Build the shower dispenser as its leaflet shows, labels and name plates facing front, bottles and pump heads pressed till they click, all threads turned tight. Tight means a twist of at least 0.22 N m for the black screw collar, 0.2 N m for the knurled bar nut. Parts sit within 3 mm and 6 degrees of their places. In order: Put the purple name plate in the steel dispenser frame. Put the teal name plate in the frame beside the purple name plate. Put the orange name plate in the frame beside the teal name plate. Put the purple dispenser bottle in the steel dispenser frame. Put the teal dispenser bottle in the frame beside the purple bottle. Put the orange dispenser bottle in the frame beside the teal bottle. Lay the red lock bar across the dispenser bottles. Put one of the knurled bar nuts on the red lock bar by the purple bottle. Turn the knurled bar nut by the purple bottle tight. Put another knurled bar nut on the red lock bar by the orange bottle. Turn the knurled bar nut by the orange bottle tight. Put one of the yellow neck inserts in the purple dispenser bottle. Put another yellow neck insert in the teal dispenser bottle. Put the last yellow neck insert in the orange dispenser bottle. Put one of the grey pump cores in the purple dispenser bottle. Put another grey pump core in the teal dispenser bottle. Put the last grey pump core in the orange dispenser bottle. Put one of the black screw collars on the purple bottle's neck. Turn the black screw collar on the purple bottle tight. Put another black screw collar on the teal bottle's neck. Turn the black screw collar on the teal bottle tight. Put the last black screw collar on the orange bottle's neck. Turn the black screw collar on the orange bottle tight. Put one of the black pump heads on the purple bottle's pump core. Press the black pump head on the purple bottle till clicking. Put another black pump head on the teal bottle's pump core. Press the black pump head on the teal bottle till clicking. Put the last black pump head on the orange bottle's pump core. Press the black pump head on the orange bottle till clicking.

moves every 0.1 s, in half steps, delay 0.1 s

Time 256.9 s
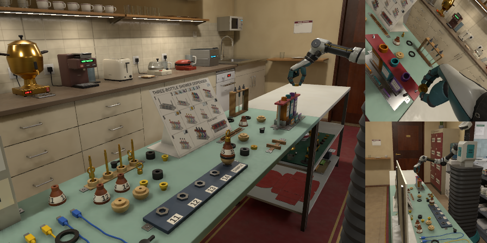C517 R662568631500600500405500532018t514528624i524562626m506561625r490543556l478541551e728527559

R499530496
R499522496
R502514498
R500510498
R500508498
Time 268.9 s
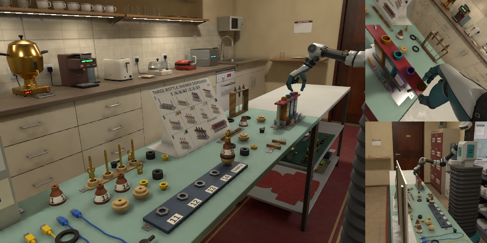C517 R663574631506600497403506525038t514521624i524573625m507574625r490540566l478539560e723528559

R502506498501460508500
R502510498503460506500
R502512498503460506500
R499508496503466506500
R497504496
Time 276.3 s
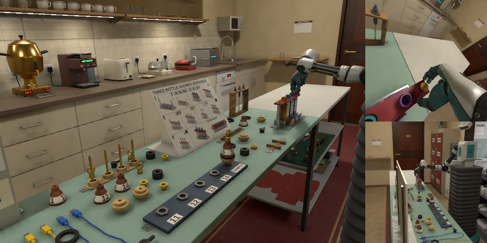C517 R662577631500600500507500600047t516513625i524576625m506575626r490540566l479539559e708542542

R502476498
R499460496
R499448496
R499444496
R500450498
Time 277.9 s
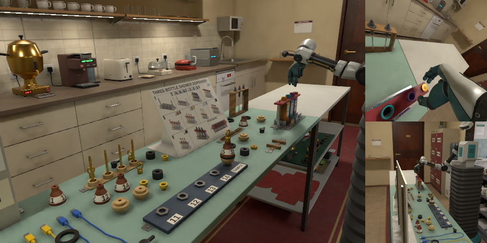C517 R649564620500600500503500600042t515518624i524576625m506575626r490540566l479539560e696540534

B495560529
B495563530
B494564531
B494565531
B494563530
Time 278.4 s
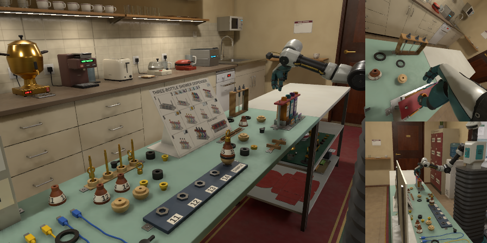C517 R612564584500600500491500600042t515518624i524576625m506575626r490540566l479539560e671540507

B495559529
B495553526
B496545522
B497535517
B498526513
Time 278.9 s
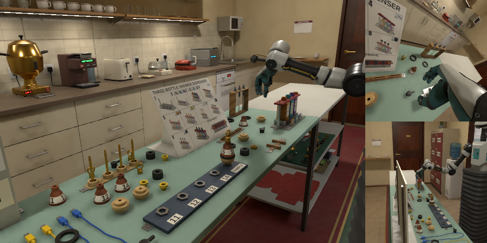C517 R589564556501600500483500599042t515518624i524576625m506575626r490540566l479539560e654540483

B499515507
hold
hold
hold
hold
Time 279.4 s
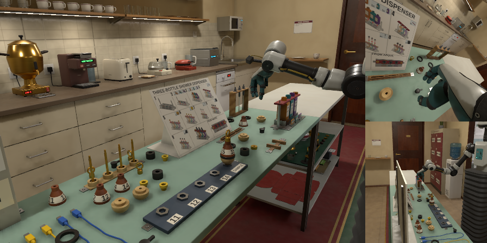C517 R585564551500600500481500598042t515518624i524576625m506575626r490540566l479539560e651540480

hold
hold
hold
hold
hold
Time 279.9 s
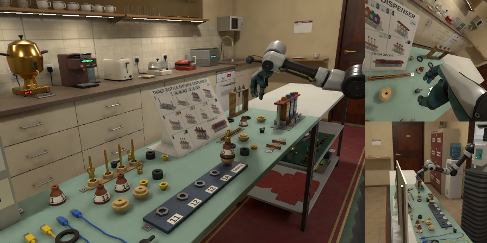C517 R585564550500600500481500598042t515518624i524576625m506575626r490540566l479539560e651540479

R497510484500498500500
R491524467500496500500
R483540448500494500500
R480550436500492500500
R478562427500490500500
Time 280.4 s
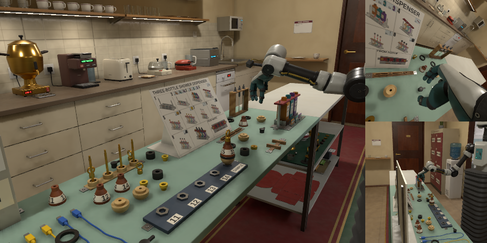C517 R582571542500600500477500597042t515518624i524576625m506575626r490540566l479539560e651544472

R477568423500490500500
R475570421500488502500
R475568421500488502500
R478568425500488500500
R479568431500490500500
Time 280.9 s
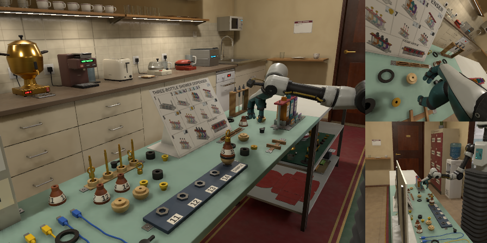C517 R577587525500600500469500595042t515518624i524576625m506575626r490540566l479539560e651550455

R483564448500492500500
R491562467500494500500
R495550485
R499536494500498502500
R500518498
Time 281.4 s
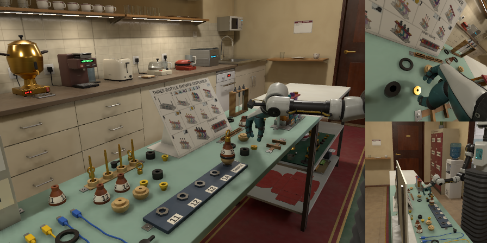C517 R574603516501600500464500593042t515518624i524576625m506575626r490540566l479539560e650551448

hold
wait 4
R500498500
hold
hold
R500496498
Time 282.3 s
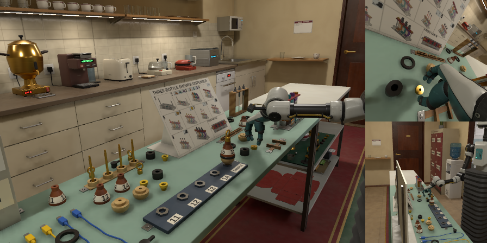C517 R574605516500600500463500593042t515518624i524576625m506575626r490540566l479539560e650551449

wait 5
R499510496
R499524494
R501530496
R502524498
R502512498
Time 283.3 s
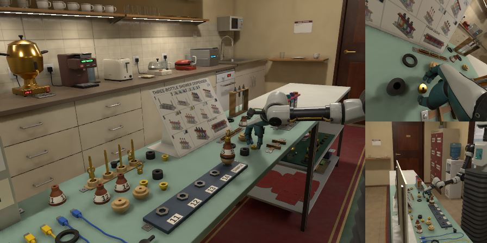C517 R574611515500600500463500593042t515518624i524576625m506575626r490540566l479539560e650551449

R500502498
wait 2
Rt500505500i500495500m500494500
hold
Ri500495500m500494500
Rt500504500i500495500m500494500
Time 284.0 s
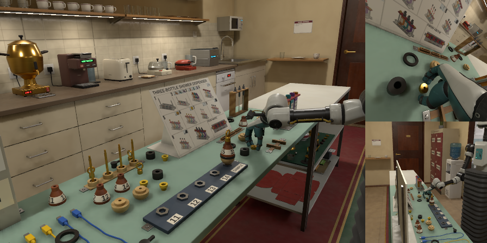C517 R574611515500600500463500593033t515522624i524571625m506570626r490540566l479539560e650551449

Rt500504500i500495500m500494500
Rt500504500i500495500m500494500
Rt500504500i500495500m500494500
Rt500504500i500495500m500494500
Rt499500500i500495500m500500499
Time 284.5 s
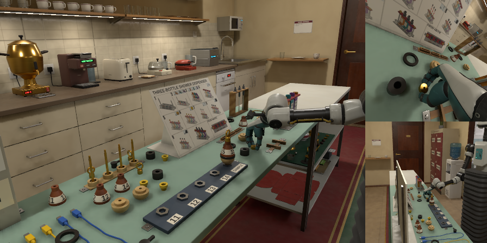C517 R574611515500600500463500593022t515526625i524564625m506562626r490540566l479539560e650551449

Ri500494500
Rt500507498i500498499m500495498
Rt501514497i499497498m500492498r500500498l500500498
R500494498t502513497r500500497l501500497
R500476498t502514497i499495499r500500497
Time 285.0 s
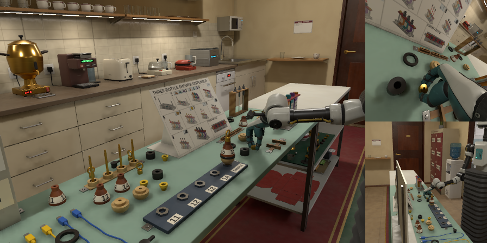C517 R574611515500600500463500593019t515527624i524562625m506561626r490540564l479539558e650551449

R500454498m500492497r500500497l501501497
R502426502500496500500t500514497i499494498r500500497
R510410509500492500500i499493497r500500497l500500498
R528412536500486500500t500515496r500500497l500500498
R546428561500482498500t501517495i499493498m499491496l500500498
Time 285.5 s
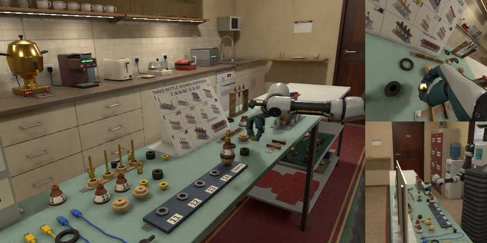C517 R575596517499600500460500592019t516527625i524562625m507560626r490540560l479540554e653551451

R560442579500478498500t501519495i499492498m499490496r500501497l500501498
R562446585500474500500l500501498
R567450586500474500500
R564448585500474500500r499501499l500501499
R564450585500474500500
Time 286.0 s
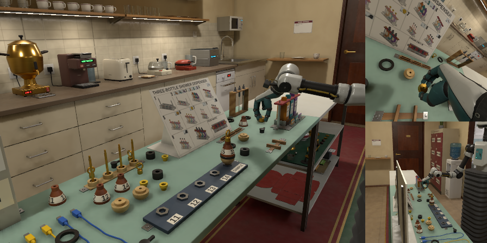C517 R591582539500600500441500581018t516528625i524562625m506560626r490541557l478541551e672545476

R564450585500472500500
R564450585500472500500m499490495r500502499
R564450585500472500500
R565450587500474500500
R562450583500476502500
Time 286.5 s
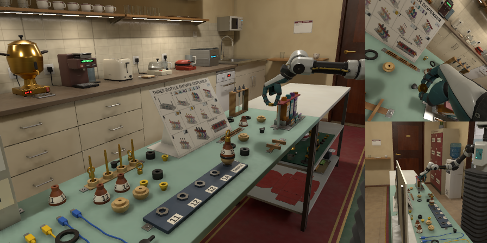C517 R607571561501600500423501564018t516528625i524562625m506560625r490543556l478542551e692521499

R562450583500476502500
R560454579500478500500
R549474567500482500500
R539494552500486500500
R523518527500490500500
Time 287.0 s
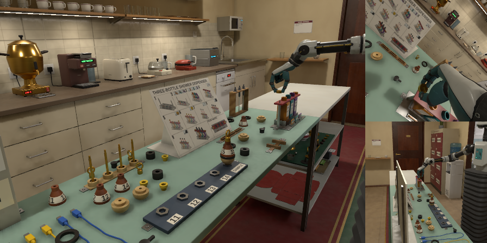C517 R620563579500600500414500551018t516528625i524562625m506560625r490543556l478542551e694505508

R510526509500494500500
R502522498
hold
hold
hold
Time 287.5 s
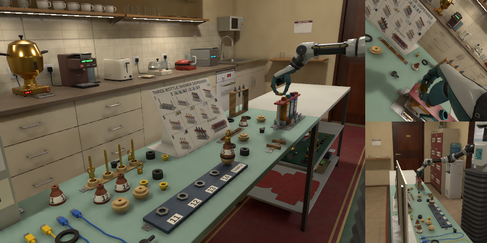C517 R622568582500600500412500548018t516528625i524562625m506560625r490543556l478542551e692508508

hold
hold
hold
Rt500518494i498492497
hold
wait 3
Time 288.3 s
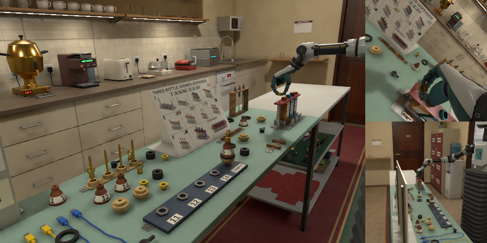C517 R622568582500600500412500548018t516528624i524562625m506560625r490543556l478542551e692508508

R501494496
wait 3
R499496496
hold
hold
R499508496t499518495
R498520498
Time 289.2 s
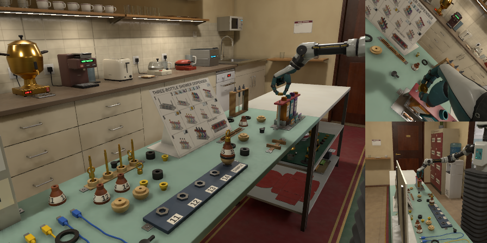C517 R622568582500600500412500548018t516528624i524562625m506560625r490543556l478542551e692509507

R498526498
R498520498
R499514496
R501510496
R501508496
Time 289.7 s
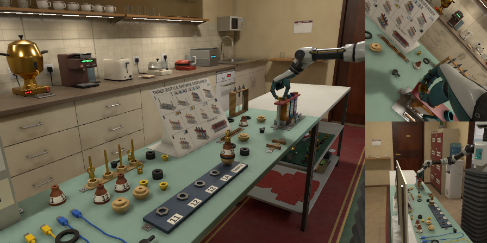C517 R621574582500600500412500548018t515527624i524561625m506560625r490543556l478542551e689513506

R501508496
R500506498
R500506498500504500500
R500502498500526500500
R501498496500550500500
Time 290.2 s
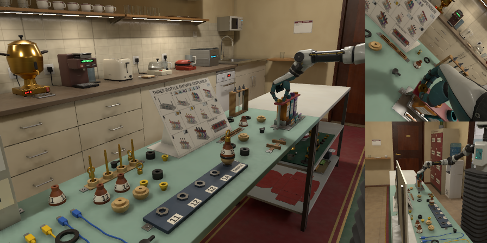C517 R622576582500600500415500553018t515527624i524561625m506559625r490543556l478542551e688515505

R499496496502564500500
R499496496502554500500
R498496498500530500500
R498496498500510500500
hold
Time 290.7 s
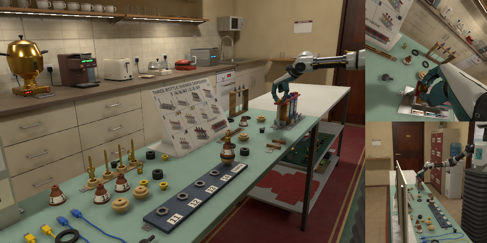C517 R622576582500600500438500579018t513527624i524561625m506560625r490543556l478542551e689519502

Rt503518495m500490496
hold
hold
Rt501509498i499497499m500495498
Rt499500500i500499500m499500500
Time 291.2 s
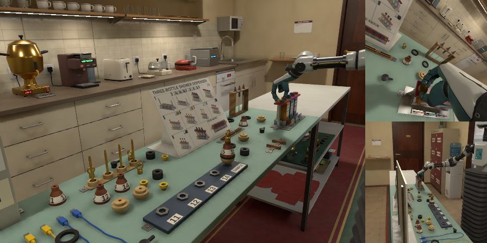C517 R622576582500600500438500579019t514526625i523561625m506560625r490543556l478542551e690519502

Rt499498500i500502500m500502500
Rt500497500i500504500m500504500
Rt500492500i500511500m500513500r500499502l500499501
Rt501492499m500512500r500497503l501497503
Rt501497500r500498506l501498505
Rt501501500r500499504
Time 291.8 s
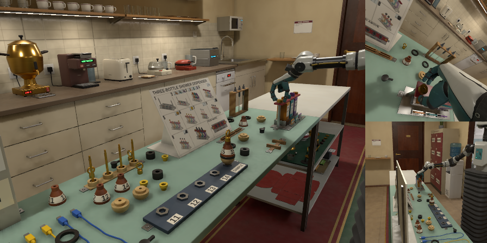C517 R621576582500600500438500579040t514518624i524572625m506573625r490540559l479539554e689519502

Ri500501500m501500500l500500502
Rr500500502l500500502
R499500504495500495500t500501500
R494506513484500486500r500500502
R480508511477500483500r500500502l500500502
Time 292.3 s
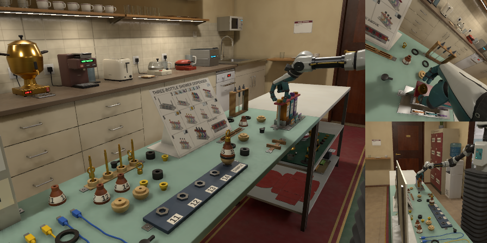C517 R622577583504600496438506579038t515520625i524573625m507573625r490541563l478539557e684520502

R465504500r500500502
R459498499r500500502
R463496512t503506499l501500501
R473496531t504509499
R489496544t501512499
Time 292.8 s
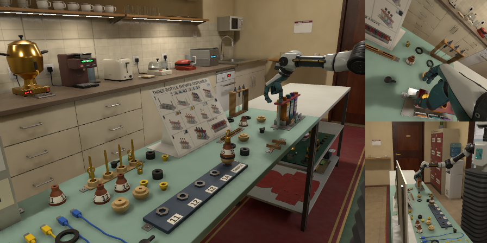C517 R614578585508599488439514578044t519514625i524573625m507573625r490540566l479539560e664521503

R511496543t497511499
R536496522t495507499
R546496497t498500500
R544494473t499496500
R526492459
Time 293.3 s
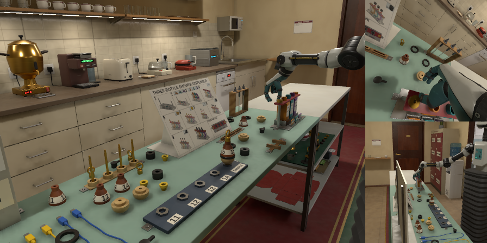C517 R620578590509599489439514578033t514525624i524573625m507573625r490541566l479539560e667518505

R503494455t501495501
R481496460t502494501
R465498473t505495501
R458498493t506499501
R460496513t506503500
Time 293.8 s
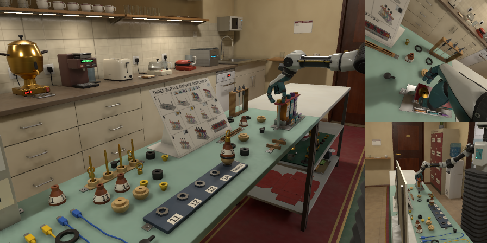C517 R617578583509599489439514578045t514513625i524573625m507573625r490541566l479539560e672522502

R471494531t504507500
R487494545t502510499
R511496541t498510499
R536496521t495507499
R546496497t496501500
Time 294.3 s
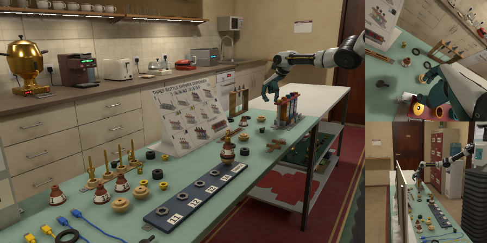C517 R616578591508599489439514578035t518523624i524573625m507573625r490541566l479539560e659516505

R541494475
R524494460t498495501
R502496453t499493501
R483496458t501492501
R467496471t504494501
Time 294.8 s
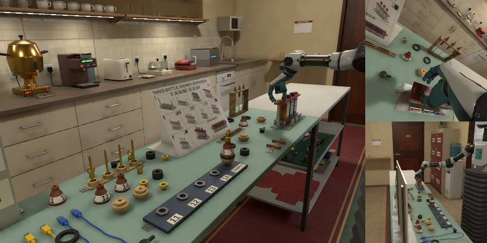C517 R620578584509599490439514578040t510517624i524573625m507573625r490541566l479539560e675521503

R458496491t506498500
R458496513t506502500
R469496531t504505500
R487496545t502509499
R511496541t498510499
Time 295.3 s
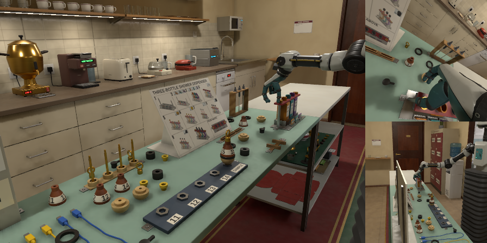C517 R613578589508599489439514578040t521518624i524573625m507573625r490541566l479539560e660519503

R536496521t495508499
R546496497t496502500
R543494475t497499500
R524494460t497496501
R502496453t499493501
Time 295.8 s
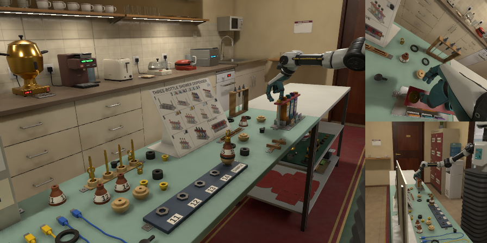C517 R622578588509599490439514578033t512525624i524573625m507573625r490541566l479539560e671519504

R483496458t501493501
R467496471t504494501
R458496491t506498501
R458496513t507501500
R469496531t506505500
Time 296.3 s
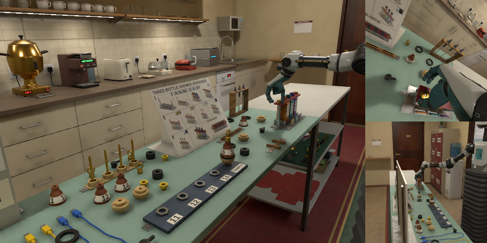C517 R616578584509599489439514578047t515511625i524573625m507573625r490541566l479539560e668522502

R485496545t503510499
R509494541t499511499
R534494523t495510499
R546494497t495503500
R543494475t496499500
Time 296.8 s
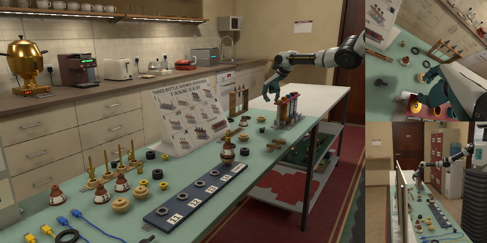C517 R619578591509599489439514578031t516526624i524573625m507573625r490541566l479539560e662517505

R524494460t497496500
R502498453t499492501
R483498458t501492501
R465496471t504493501
R458496493t506497501
